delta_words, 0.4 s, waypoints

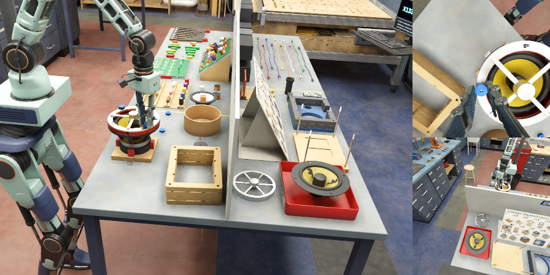R -182 659 1165, 0 100 0, -83 0 56, 23. Base. Camera 831, 2 53 85, 100 -4 0

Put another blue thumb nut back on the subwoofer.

R right 2 away 3 tipaway 1 cw 35 close 5 B500500500
